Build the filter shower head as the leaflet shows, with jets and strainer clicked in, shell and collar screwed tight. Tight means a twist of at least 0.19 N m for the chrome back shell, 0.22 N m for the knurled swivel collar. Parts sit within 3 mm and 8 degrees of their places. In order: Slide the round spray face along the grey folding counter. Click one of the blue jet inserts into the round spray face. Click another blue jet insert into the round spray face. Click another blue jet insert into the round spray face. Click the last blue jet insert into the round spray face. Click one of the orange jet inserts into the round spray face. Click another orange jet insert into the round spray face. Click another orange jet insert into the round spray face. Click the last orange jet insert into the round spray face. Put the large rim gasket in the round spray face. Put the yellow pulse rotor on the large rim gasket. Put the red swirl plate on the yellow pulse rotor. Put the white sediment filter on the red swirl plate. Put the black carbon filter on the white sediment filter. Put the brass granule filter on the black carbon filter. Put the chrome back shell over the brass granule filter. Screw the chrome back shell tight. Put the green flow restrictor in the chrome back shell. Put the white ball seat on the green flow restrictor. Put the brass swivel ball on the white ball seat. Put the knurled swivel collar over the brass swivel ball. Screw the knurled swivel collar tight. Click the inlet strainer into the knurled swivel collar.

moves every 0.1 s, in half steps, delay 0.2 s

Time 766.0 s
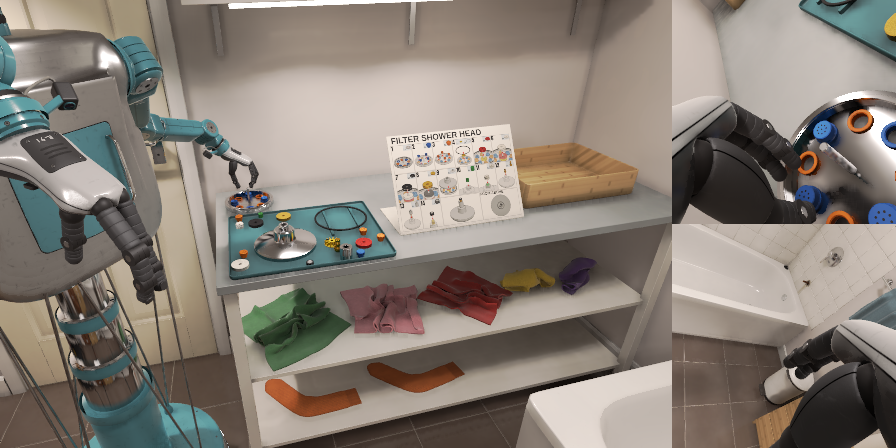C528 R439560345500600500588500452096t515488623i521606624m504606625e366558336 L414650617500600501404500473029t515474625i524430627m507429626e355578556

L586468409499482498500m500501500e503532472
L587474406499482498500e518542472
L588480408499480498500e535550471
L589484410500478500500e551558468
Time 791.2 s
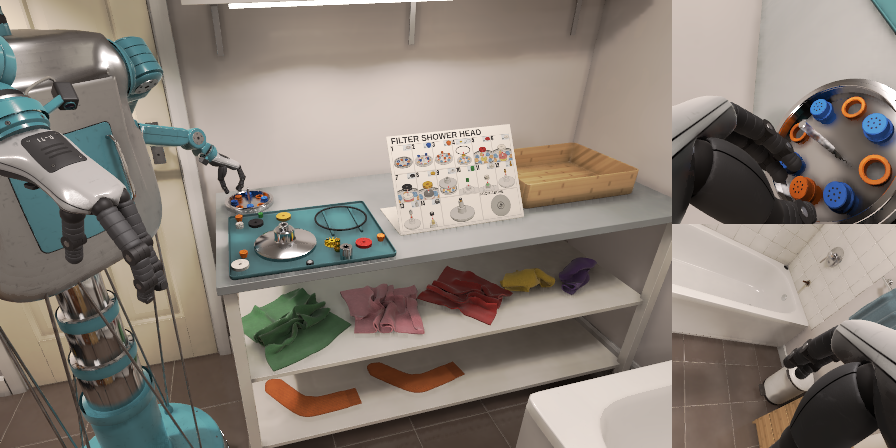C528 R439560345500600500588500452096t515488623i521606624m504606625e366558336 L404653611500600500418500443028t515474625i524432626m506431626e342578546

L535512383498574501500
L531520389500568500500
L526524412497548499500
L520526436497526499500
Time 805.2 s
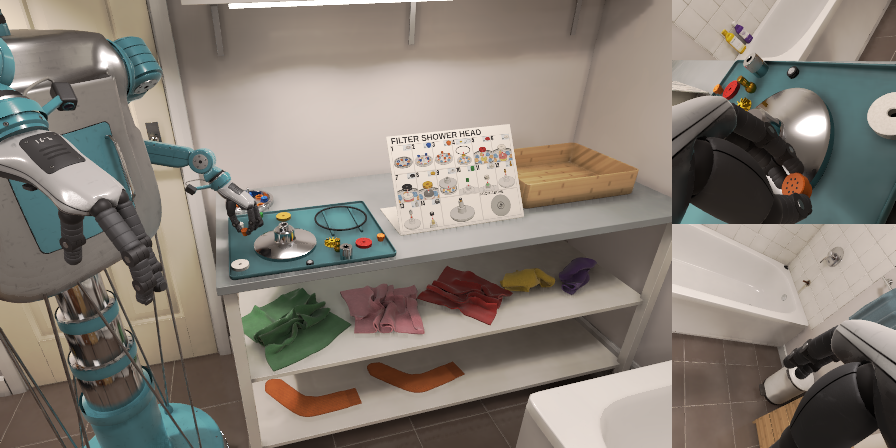C528 R439560344500600500588500452096t515488623i521606624m504606625e366558336 L428650536500600499401500516014t515468624i524438625m507439625e337581536

L500480623502414499500t504476491i498513496m499512495e508514494
L500486623502412499500i497513495e522530490
L500492623502414499500m499511495
L501498624503416501500
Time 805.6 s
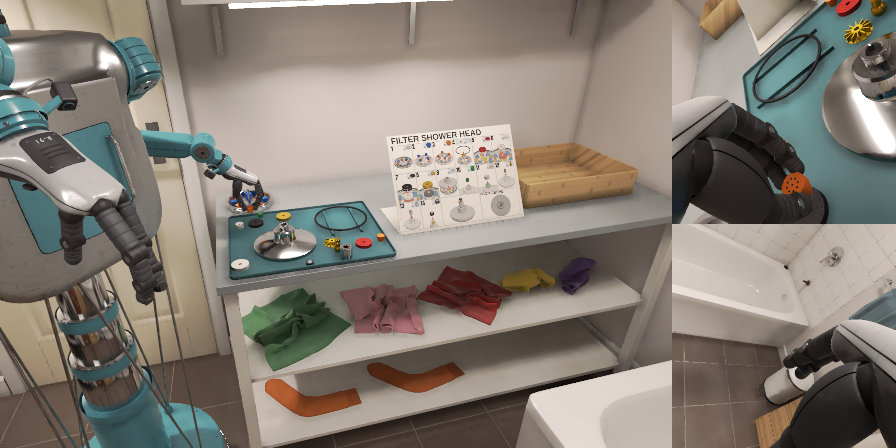C528 R439560344500600500588500452096t515488623i521606624m504606625e366558336 L428645562500600499410500457013t516467624i525438626m506439625e336579536

L499508625501420502500
L501526618501428502500
L500542607503440501500
L501552574503460501500t502476490i498514495m500509496
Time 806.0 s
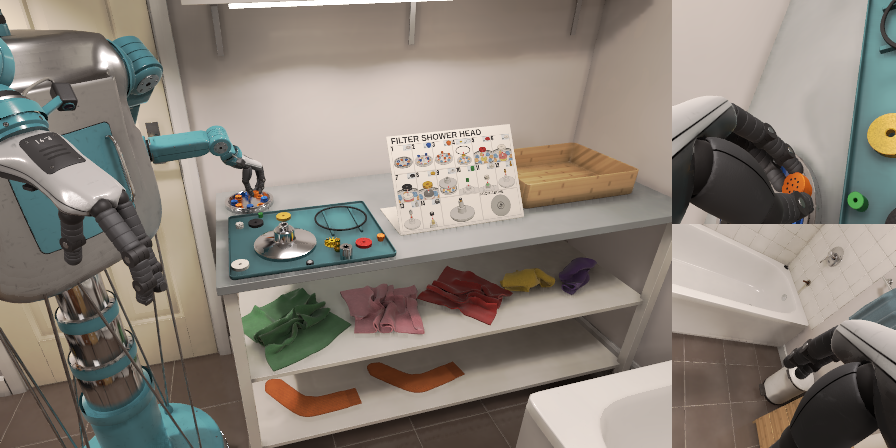C528 R439560344500600500588500452096t515488623i521606624m504606625e366558336 L428645588500600499449499414013t517467624i523438625m505440624e347590535

L502552539503478501500
L501534513503490501500
L501514502
hold
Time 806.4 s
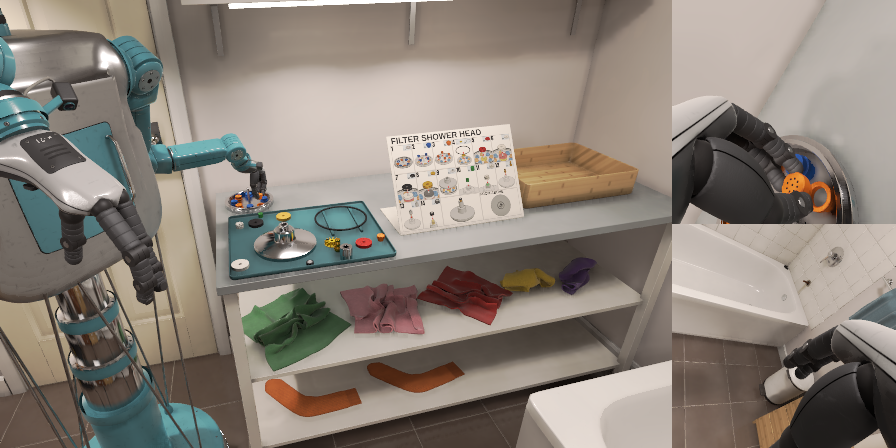C528 R439560345500600500588500452096t515488623i521606624m504606625e366558336 L428655602500600500473500404013t517467624i523438625m505440625e361597536

Lt501477491
hold
L502506499
L504518498
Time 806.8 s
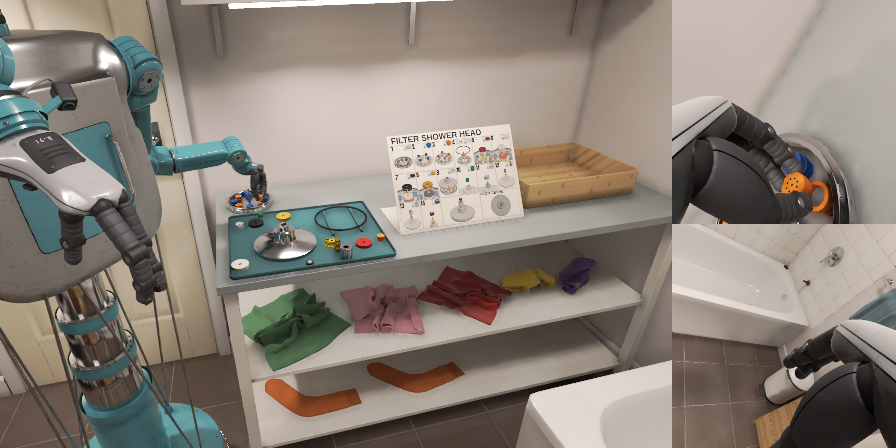C528 R439560345500600500588500452096t515488623i521606624m504606625e366558336 L428656602500600500474500403013t516467624i523438625m505440625e362598535

L504522498
L502518499
L500514500
L500514500
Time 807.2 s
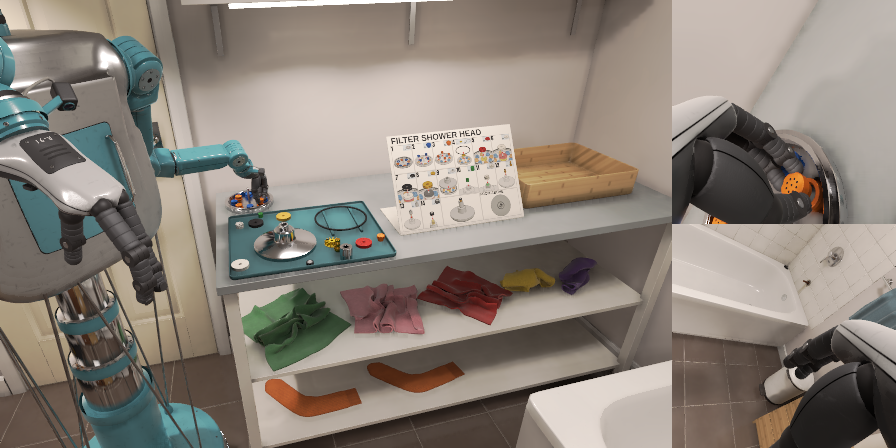C528 R439560345500600500588500452096t515488623i521606624m504606625e366558336 L428659602500600500474500403013t515467624i524438625m505440625e363599535

L499516498
L497518499498500501500
L497522497
L497522497
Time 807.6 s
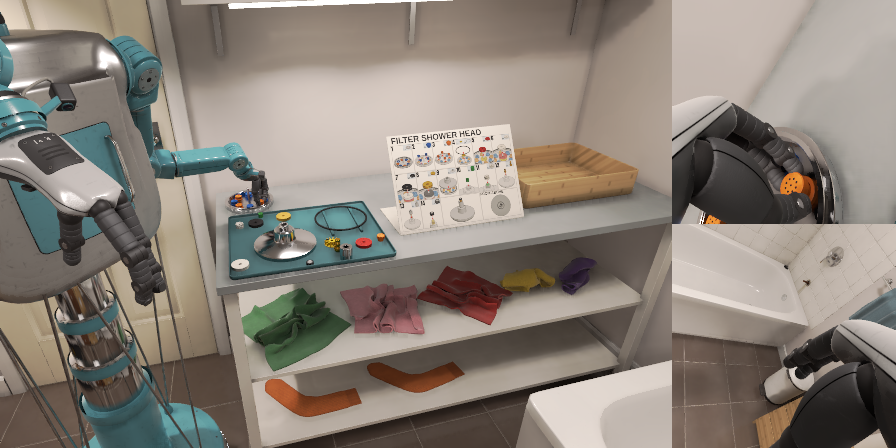C528 R439560344500600500588500452096t515488623i521606624m504606625e366558336 L428661602501600501474501404014t515467624i523438625m505439625e364599534

hold
hold
L499510498
L500500500t501481494i499510497m500506498e497494508
Lt500494498i500504499m500502499
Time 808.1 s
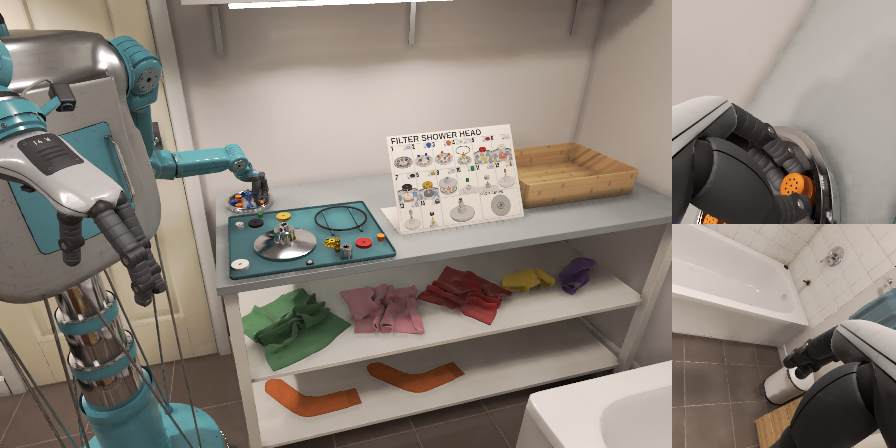C528 R439560344500600500588500452096t515488623i521606624m504606625e366558336 L428662602501600501473501404014t515468624i523439625m505440624e364599534

L500500500t500501500i500499500m500500499
Lt500501500m500499500
Lt500502500i499498500m500499500
Lt500502500i499498500m500498500
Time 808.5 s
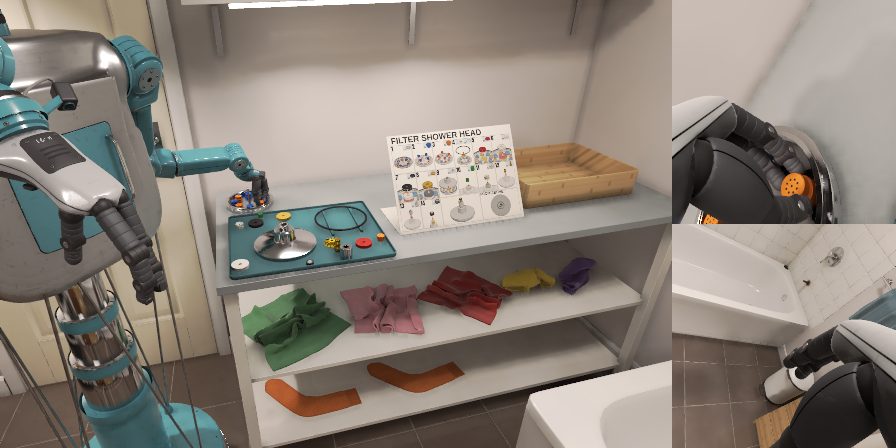C528 R439560345500600500588500452096t515488623i521606624m504606625e366558336 L428662602500600500474500404015t515469624i524438625m505439624e364599535

Lt500502500i499497500m500497500
Li500498500
L500498500m500498500
L501488502m500498500
L500478500t500501500m500499500
L498472490m501499501
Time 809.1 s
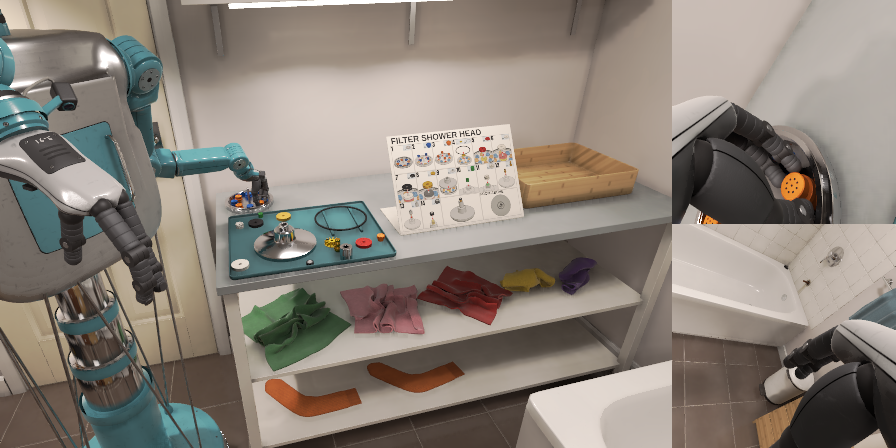C528 R439560344500600500588500452096t515488623i521606624m504606625e366558336 L428661602500600500474500404022t515472624i523434626m505436624e364599535

L494476483
L494488483m501499501
L496502486
L499516492
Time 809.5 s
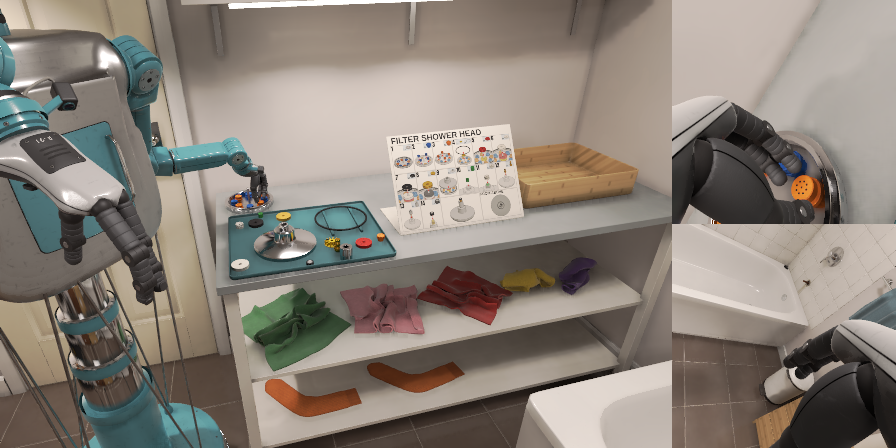C528 R439560345500600500588500452096t515488623i521606624m504606625e366558336 L428657600500600500474500404024t515473624i523434626m506434625e361598535

L500526496
L498526496
L498524495
L498524495
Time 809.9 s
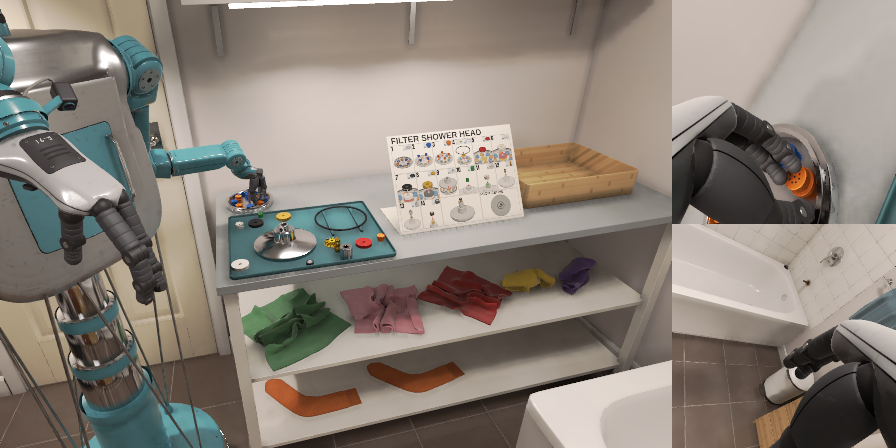C528 R439560344500600500588500452096t515488623i521606624m504606625e366558336 L427659598500600500474500404024t515473624i523434626m506434625e361599533

Lt501501501
Li501499500
Lt501502502m500499501
Lt501503502
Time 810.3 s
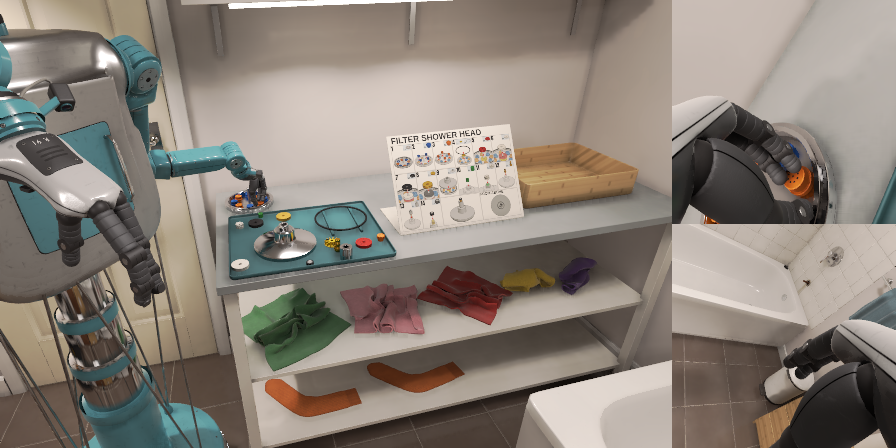C528 R439560344500600500588500452096t515488623i521606624m504606625e366558336 L427659598501600500473501404023t514472623i523434626m506434625e361599533

L498508496m501499501
L500478496t502504501
L525454482500504500500t501507501i500499500m501498500
L563442461502510499500t500503500m500499500
L594454440500514500500t499500499m499499499e543512509
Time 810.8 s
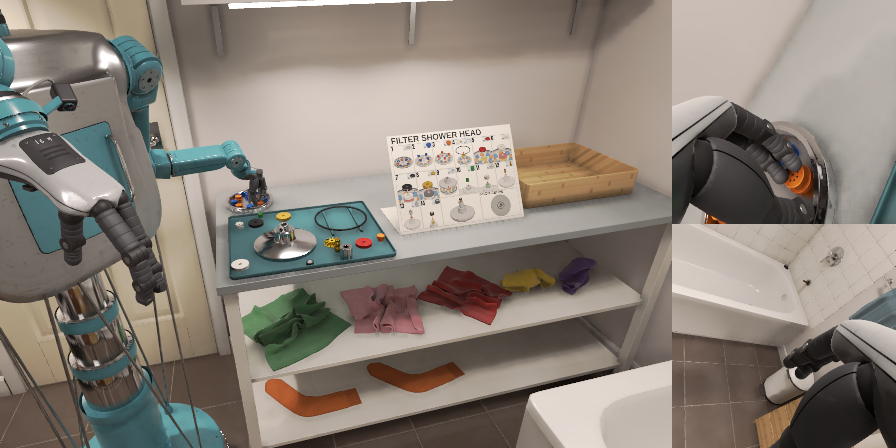C528 R439560345500600500588500452096t515488623i521606624m504606625e366558336 L427657597500600499474499404025t515473625i524433626m507433626e361599533

L608472434500518500500e557516509
L613482434500522500500e567516507
L612488432500524500500e572514505
L611492430500524500500e574510504
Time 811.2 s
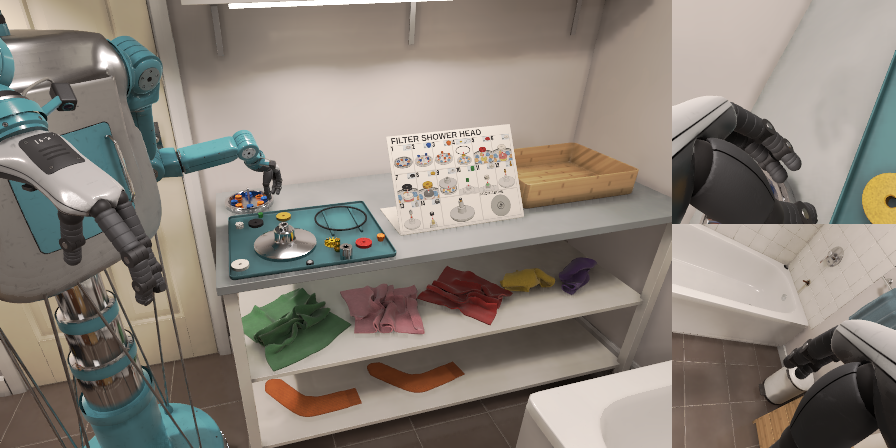C528 R439560344500600500588500452096t515488623i521606624m504606625e366558336 L445648586500600500464500407028t515475625i524432626m506431625e368601534

L611496430500526500500
L613498429500528500500
L614500431500528500500
L612502432499528498500
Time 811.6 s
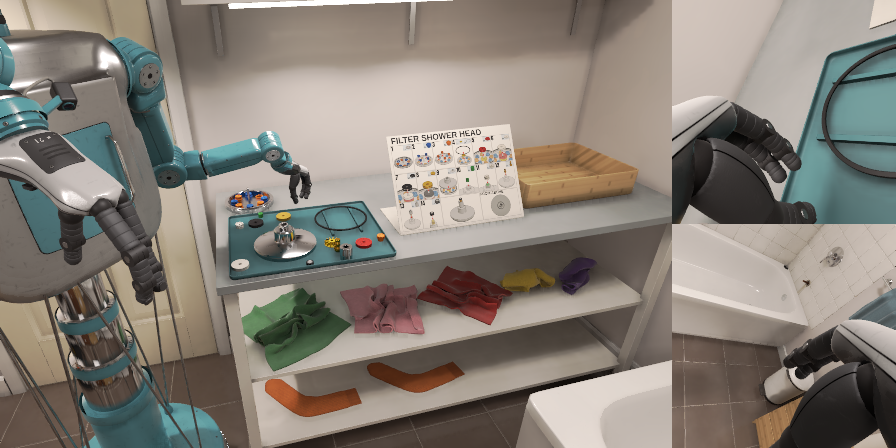C528 R439560344500600500588500452096t515488623i521606624m504606625e366558336 L468646572500600500448500414028t515475624i524432626m506431625e384603535

L611504430499528498500
L611506430499526498500
L611508430500524500500
L609512431500522500500
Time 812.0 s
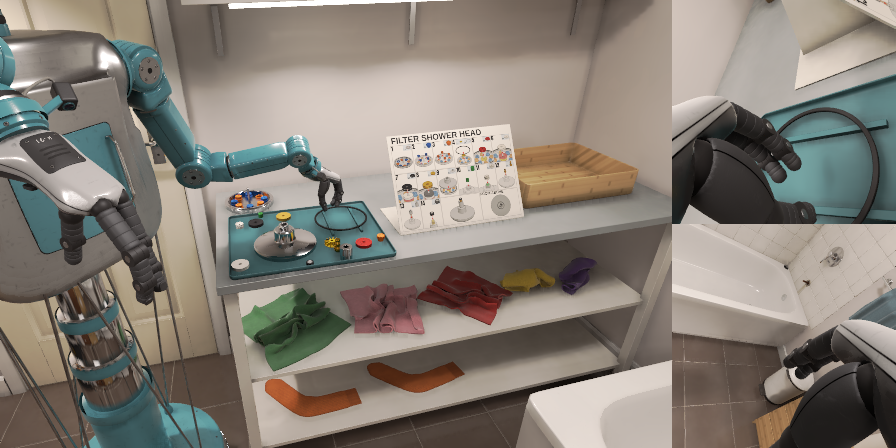C528 R439560345500600500588500452096t515488623i521606624m504606625e366558336 L492647557500600500432500427028t515475624i524432626m506431625e403603532

L608516434499518498500
L595522442499514498500
L570526455499510498500
L540522473
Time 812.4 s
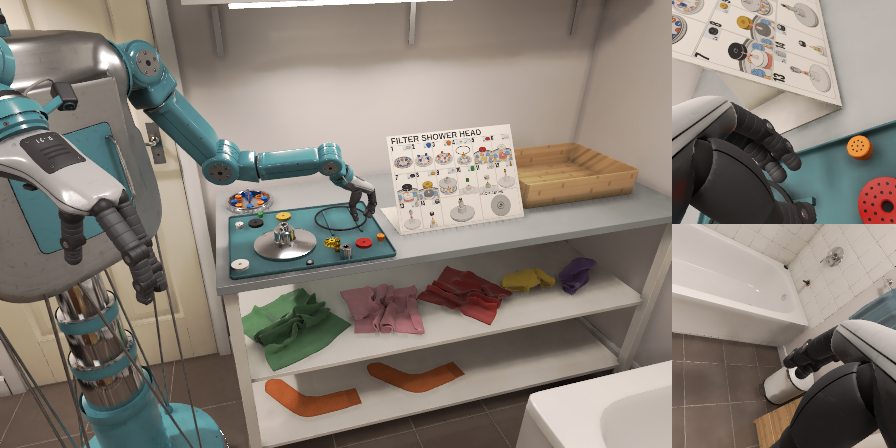C528 R439560345500600500588500452096t515488623i521606624m504606625e366558336 L516649543499600501421500438028t515475624i524432626m506431625e424597525

L517512488
hold
hold
hold
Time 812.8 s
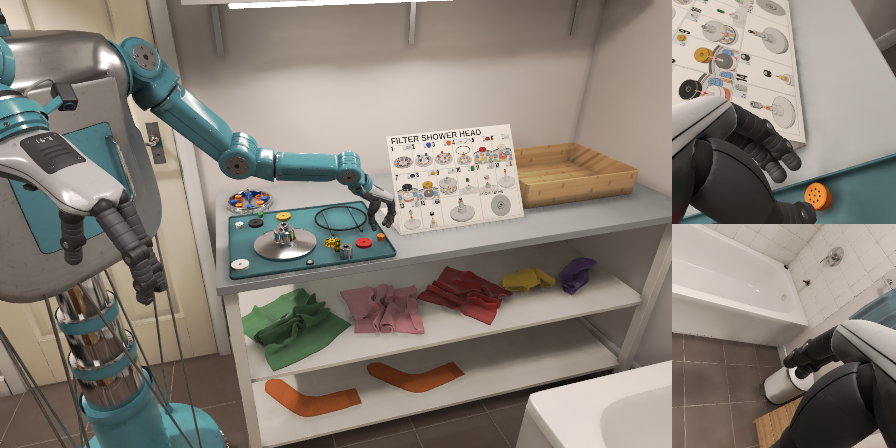C528 R439560344500600500588500452096t515488623i521606624m504606625e366558336 L526653536499600500419500442028t515475624i524432626m506431625e434592520

L501516497
L501530497
L501532497497500499500
L499526498
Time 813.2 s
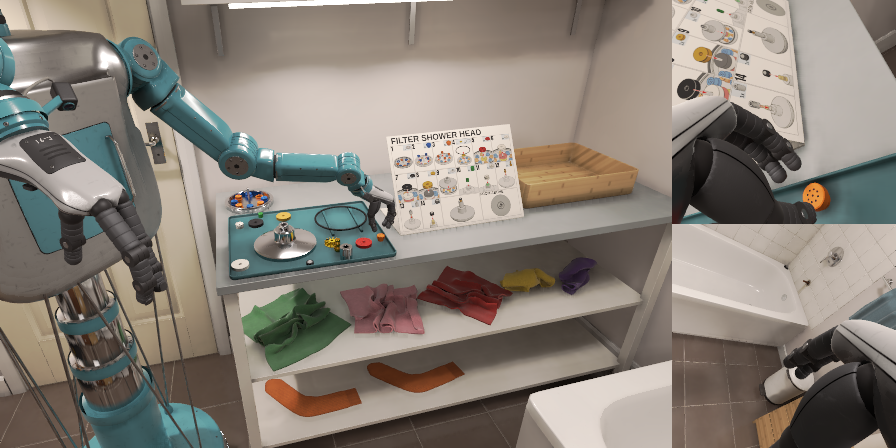C528 R439560345500600500588500452096t515488623i521606624m504606625e366558336 L526654536500600500419500442028t515475624i524432626m506431625e434592519

L500520500500500500500
L500514500
hold
hold
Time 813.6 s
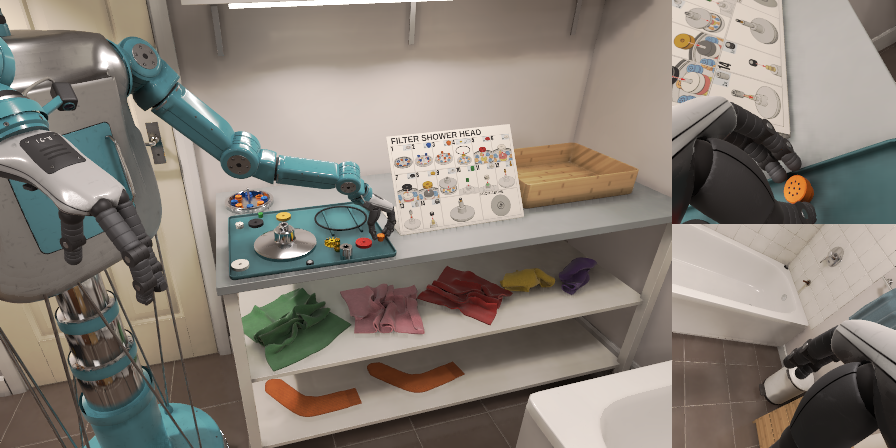C528 R439560345500600500588500452096t515488623i521606624m504606625e366558336 L526660536500600499419500442028t515475624i524432626m506431625e436591518

Lt500497500i499503500m500501501
Lt500495500i500506500m500503501
Lm500503501
Lt500496500i500506499m500504500
L497506499t500496500i499507500m500505500
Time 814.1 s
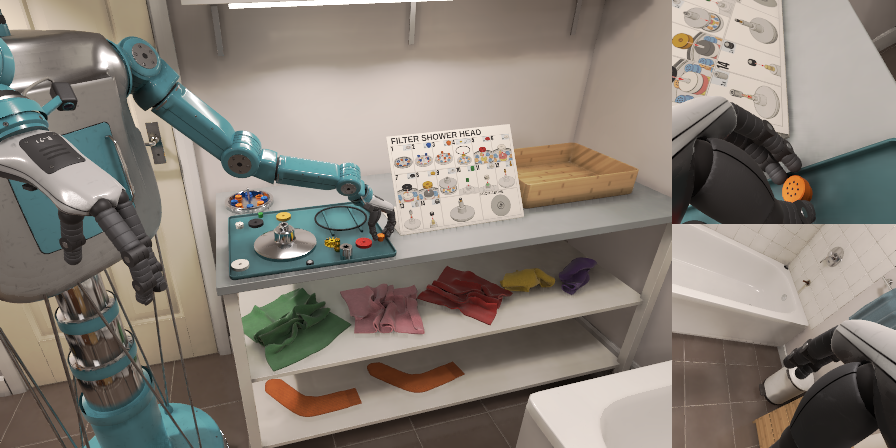C528 R439560344500600500588500452096t515488623i521606624m504606625e366558336 L526660536500600500419500442024t515472624i524434626m506434625e436590518

Lt500499500i499502500m500502500
Lt501492497i499505498m500504498
Lt502482494i498509496m500508496
Lt502475491i498514495m500511495
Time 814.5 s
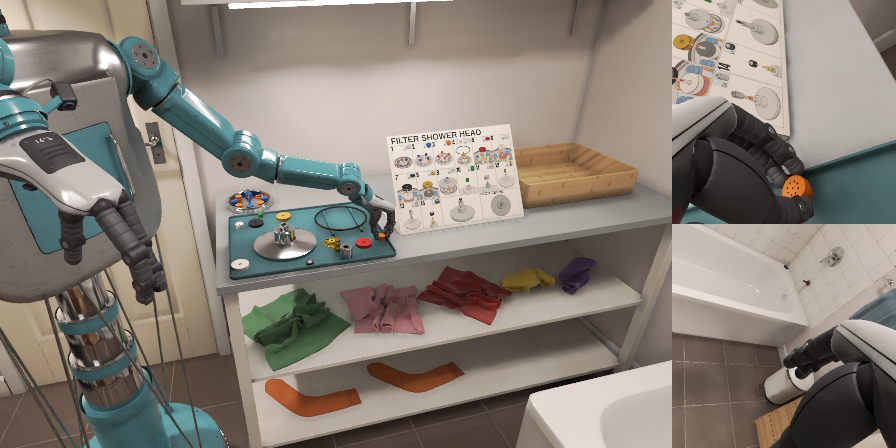C528 R439560344500600500588500452096t515488623i521606624m504606625e366558336 L527660536501600500419501442018t515470625i524437626m506437626e437590518

Lt501478492m500512495
Li498515495
hold
Li497514495
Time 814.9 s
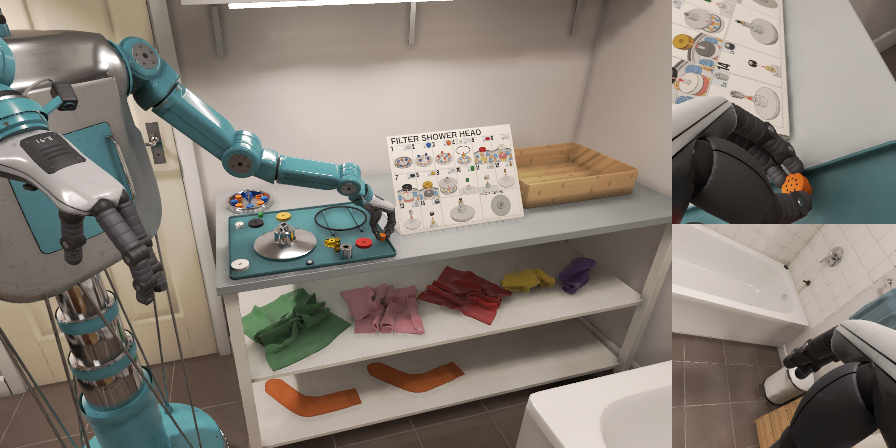C528 R439560345500600500588500452096t515488623i521606624m504606625e366558336 L527660536501600500419501442014t516466623i524437625m506437625e437590518

hold
L494490501
L488460503499498503500
L469440523500488500500
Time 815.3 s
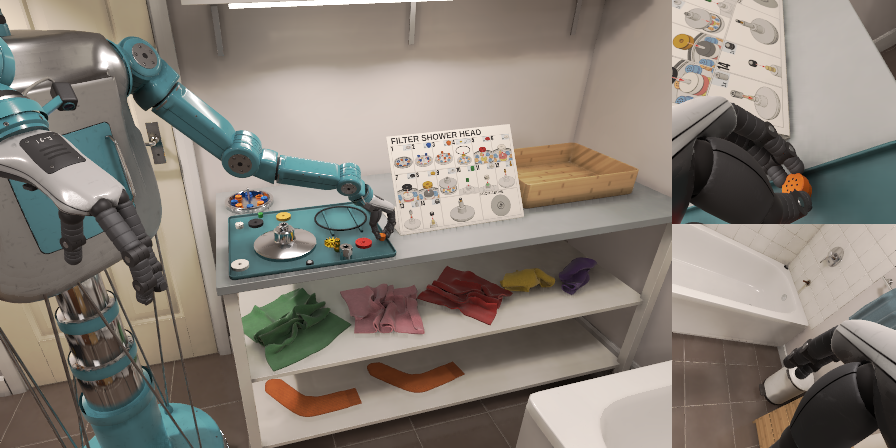C528 R439560345500600500588500452096t515488623i521606624m504606625e366558336 L527660536501600500419501442014t516466624i524437625m507437625e437590518

L439440549500474500500
L414454572500460500500
L404468583500450500500e432526533
L400480585501442502500e441520524
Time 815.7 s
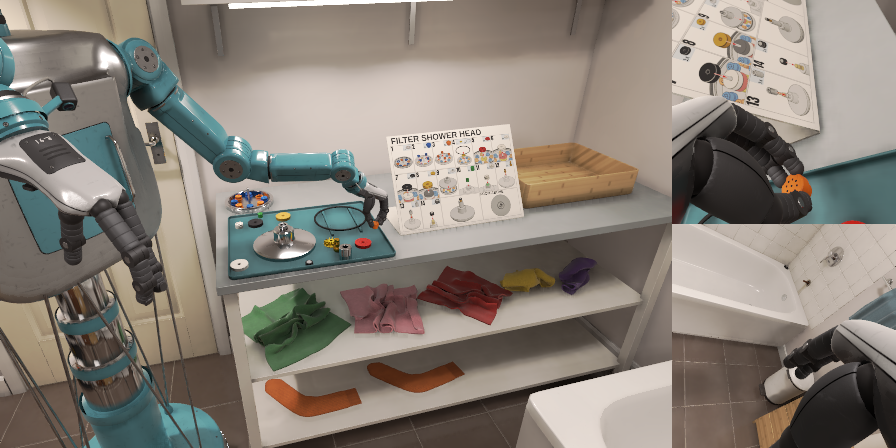C528 R439560344500600500588500452096t515488623i521606624m504606625e366558336 L520650541501600500424500435014t516466624i524438625m507437625e428596522

L398488585501438502500
L396494586501432502500
L396496586501428502500
L396500586501426502500
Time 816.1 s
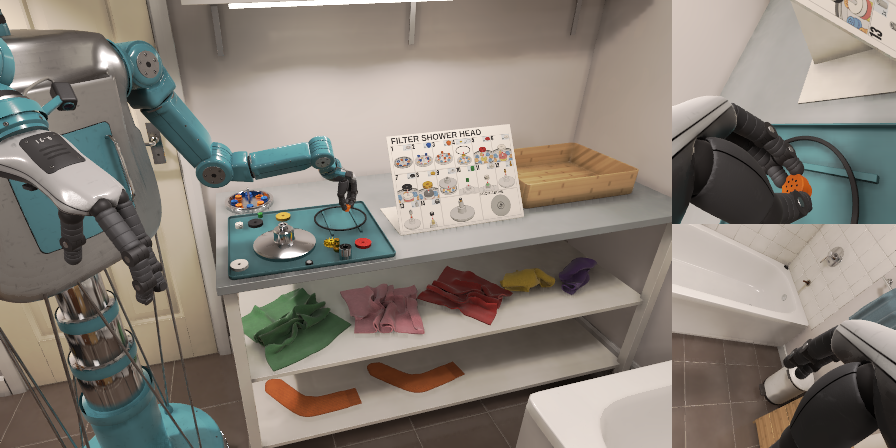C528 R439560345500600500588500452096t515488623i521606624m504606625e366558336 L499645558501600500455500411014t516466624i524438625m507437625e414601527

L396504586501426502500
L398506585501426502500
L396508586501426502500
L396510586501426502500e501490526
